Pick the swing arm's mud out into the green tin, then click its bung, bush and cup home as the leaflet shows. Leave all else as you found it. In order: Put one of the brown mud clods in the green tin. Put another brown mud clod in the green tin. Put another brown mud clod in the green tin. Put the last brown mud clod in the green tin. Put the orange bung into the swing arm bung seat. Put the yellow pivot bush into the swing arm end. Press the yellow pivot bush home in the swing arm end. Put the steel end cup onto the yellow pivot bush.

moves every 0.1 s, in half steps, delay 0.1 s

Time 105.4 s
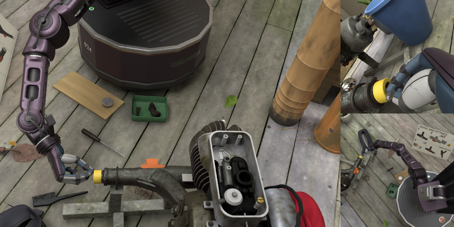C550 R471706371596527494486526404000t511529603i517534600m504533601r492534549l482533544e434661457

R531502495t506531482m498494494r500501499l500501499
R537504494i499497497
R541504494i499497498
R500502500500500500500r499501499 B500500500
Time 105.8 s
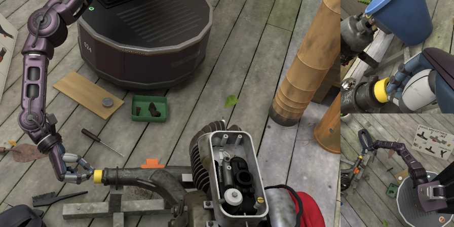C550 R471705371596528493486526404000t510529602i518534599m505534600r492535548l482535543e434661457

R500502500t507531484i499498499m498493495
R504498496i498497499
Rt505530484
Ri498496498
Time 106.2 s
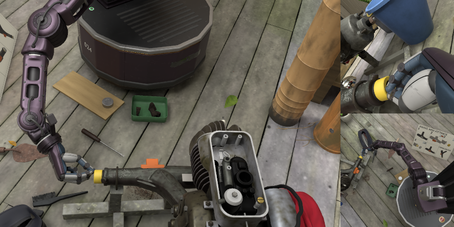C550 R471706372596528495487526404000t511531602i518535600m505535600r491536547l482535543e434661457

Rt506531484i498495497m499492495
R505500498
R504498500t506530483i498496497m498493495
R502498501i498497498
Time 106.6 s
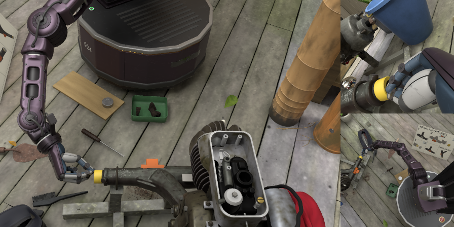C550 R471706372596528494487526404000t512532603i519535601m504534601r491536547l482535543e433661458

R502498501t506528483
R500498500i498496498m498494495
R493498505498500504500t505523487i500499499m498497497
R479498516497496505500t502502499i502514505m500513504r501498502l500500502
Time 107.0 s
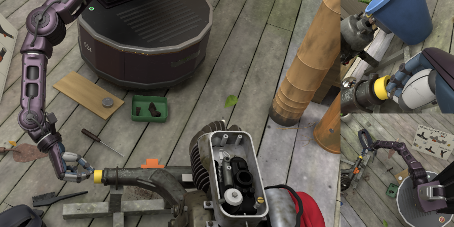C550 R471706373596528494486526404000t513533602i519537601m505535601r491536547l482535543e432660459

R475496523494490513500t500474504i502532505m500535506r500499505l501498506
R484498523488484521500t499466503i500538502m500541504r500498508
R494498522485480526500t498467502i499528500m499530501l500499503
R496498522484476528500i498514498m499515498l500500501
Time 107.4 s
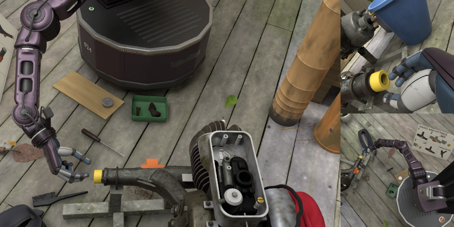C550 R467706378591541501493517402055t513506605i521575606m506574606r491533554l482533548e427657460

R497498521484476528500t499493499m500505499l500500502
R497498521484476528500t500498500
R497498523486474529500
R497498523487474527500
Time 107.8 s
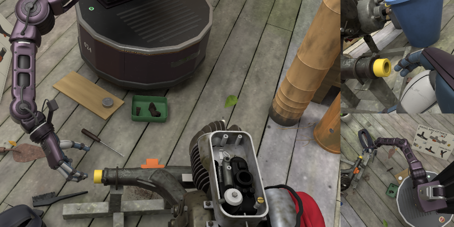C550 R466706382582557509506507400067t512499604i520579605m505579605r491533555l482533550e425651460

R498500526485474526500
R500500527485472526500
R500500527486472524500
R499502529487472522500
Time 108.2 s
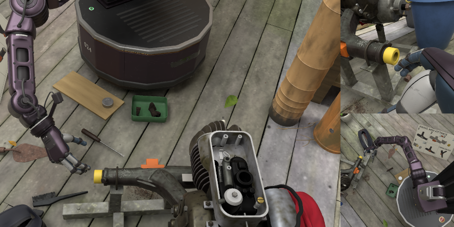C550 R465707388564574518528499404067t513499605i520579605m505579605r491533555l482533550e422645460

R500502531487470522500
R501502534487468522500
R501504534488468521500
R501504534488468521500
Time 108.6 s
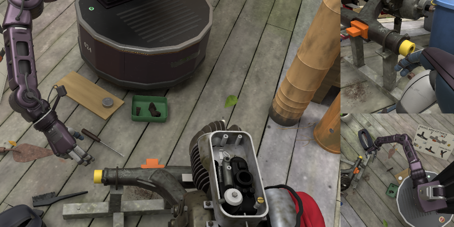C550 R464708394549584522547496412067t513499605i520579605m505579605r491533555l482533550e421639460

R502504537488468519500
R501504538488468519500
R502506541489466517500
R502508541490466515500
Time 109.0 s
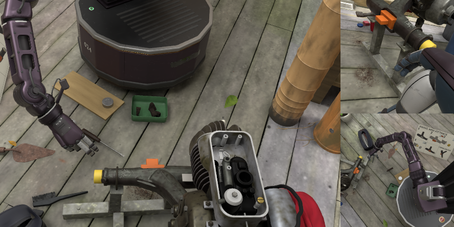C550 R464710403529593523569497428067t513499605i520579605m505579605r491533555l482533550e423629457

R501508543490464515500
R502508546490464515500
R504510546489464513500
R504512546490462511500
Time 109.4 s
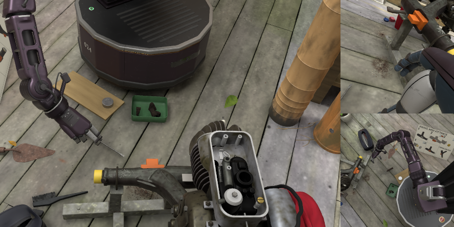C550 R464713412513597521585500448067t513499605i520579605m505579605r491533555l482533550e424623456

R503512548493462510500
R502514550492462507500
R503514553491462505500
R502516555491460505500
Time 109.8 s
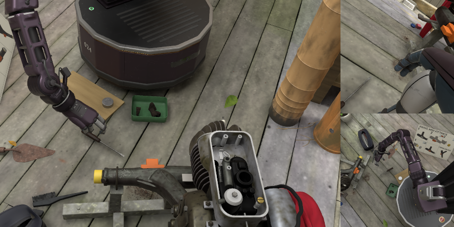C550 R464716422503599517596502474067t513499605i520579605m505579605r491533555l482533550e424621456

R504516555492460503500
R503518557493462501500
R503520557494462499500
R504520560493462496500
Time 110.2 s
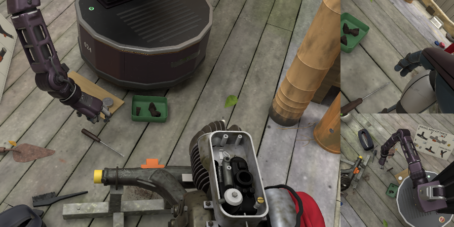C550 R465719432498599512600503498067t513499605i520579605m505579605r491533555l482533550e424621456

R504522560492462494500
R504524560491462491500
R503526562490464488500
R505526563488464488500
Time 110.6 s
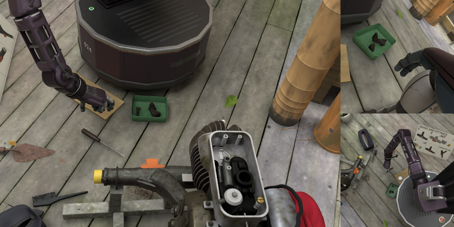C550 R466725446502600503596497529067t513499605i520579605m505579605r491533555l482533550e422624458

R504528560487466487500
R503530562486466484500
R502532559484468483500
R504534555482470482500
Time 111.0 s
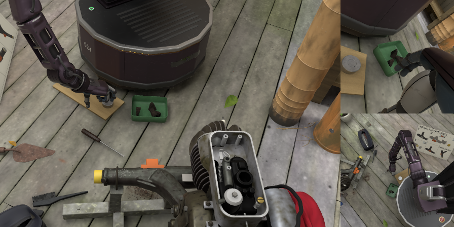C550 R467732459513599494585491552067t513499605i520579605m505579605r491533555l482533550e421629459

R503534553480472481500
R503536548476476481500
R503538544474480480500
R503540539471484481500
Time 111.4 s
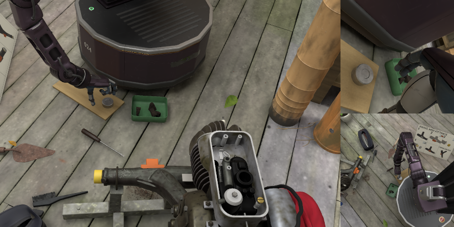C550 R468739469529594482573490568067t513499605i520579605m505579605r491533555l482533550e419637462

R502534532473486482500
R502526523478490487500
R500516513486494493500
hold
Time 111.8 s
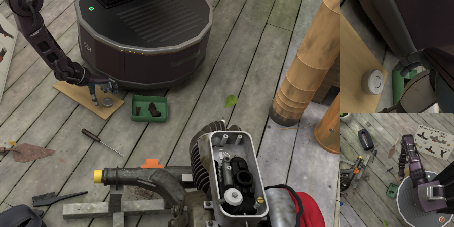C550 R469745473539587471567494574067t513499605i520579605m505579605r491533555l482533550e418644465

hold
R500500500500500500500
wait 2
R503508504t500504500i500493500m500495500
R503518508
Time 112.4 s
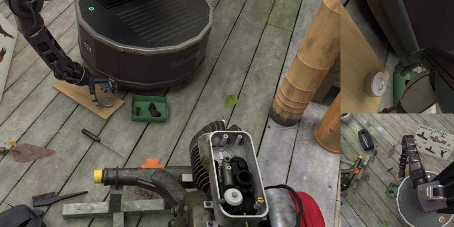C550 R469746474540587470567495574065t513500605i520578605m505578605r491533555l482533550e418645466

R502528510t500504500i500494500m500495500
R503532508t500504500i500494500m500495500
R500526504t500504500i500494500m500495500
R499518502t500504500i500494500m500495500
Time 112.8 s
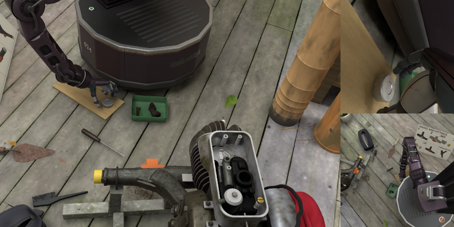C550 R469751475540586470567495574054t513504605i520570605m505572605r491533555l482533550e418651468

Rt500504500i500495500m500495500
R500504500t500504500i500495500m500495500
R500500500t500504500i500495500m500495500
Rt500504500i500501500m500495500
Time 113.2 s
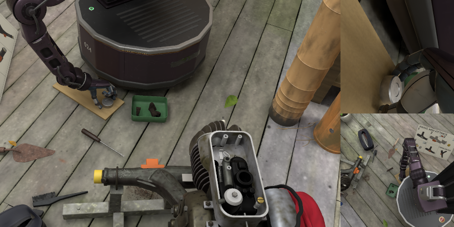C550 R469753476540587470567495574043t513509605i520565605m505566605r491533555l482533550e418652469

Rt500505500m500495500
Rm500495500
Rt500501500i500499500m500499500
Rt501512498i500493499m500495498r500501499l500500499
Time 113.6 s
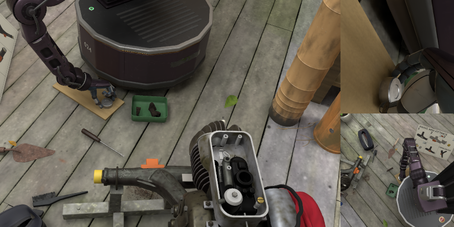C550 R469753475540587470567495574039t513512605i520565605m505563606r491533555l482533550e418652469

Rt502523495i499488498m500489496r500500498l501500498
Rt502530491i499486497m499485494r500500497
R500496500t501524494i499490498m499487496l501500498
R501474498502502501500t501521496r500500498l501500498
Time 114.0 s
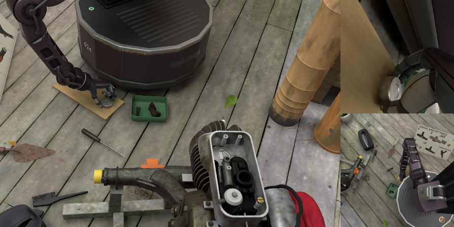C550 R469753475540587470567495574034t513515604i520562605m505562605r491533553l482533548e418652469

R500452496505504503500r500500498
R499448488515512505500r500500498l500500498
R499452479525520508500t501523494r500500498l500500498
R499456470530524508500t501526493i499489498m500487496r500500498
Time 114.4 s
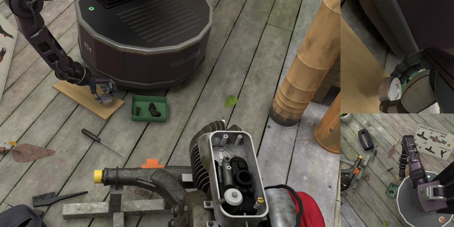C550 R469743473534591476573490567035t513514605i520561605m505562605r492533551l482533546e418642464

R498460468530526508500t501529491i499488497m500485495r500500498l500501498
R497462461525528508500t501530491i499487497m500484495r500501498
R498462454522530509500i498486497
R496464449520530510500l500501499
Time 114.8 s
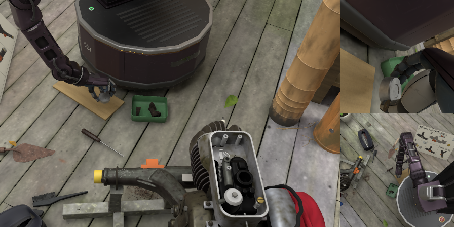C550 R468735465525596488586484549034t513515605i520561605m505562605r492534548l482534544e420633461

R495464442520532510500
R494464435516534508500
R492468434514536507500r500501499
R494468430513538504500
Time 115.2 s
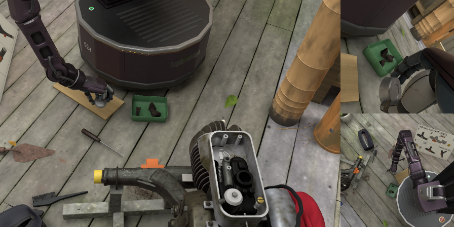C550 R466727451516599496597485520034t513515605i520561605m505562605r492535548l482535543e421625459

R492470429513538502500
R493470428511536501500
R493472428511536501500
R493474428510538498500
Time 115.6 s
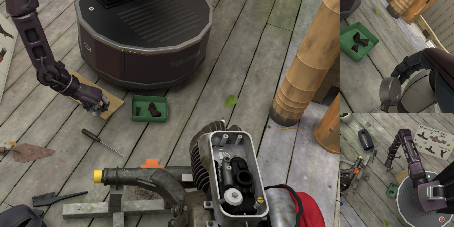C550 R465722438515599501599485496034t512515605i520561605m505562605r492535547l482535543e422621458

R493476428509538495500
R495478428510538494500
R494478430511538492500
R495480433509536491500
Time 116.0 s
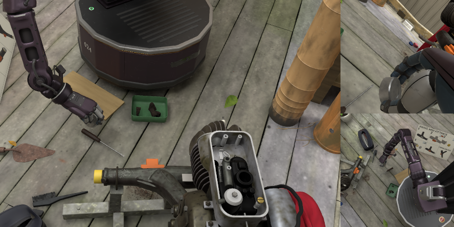C550 R464717422520598504593482467034t512515605i520561605m505562605r492535547l482535543e423621457

R495480433510536489500
R497482434511536487500
R497482438510534485500
R497484438510534485500
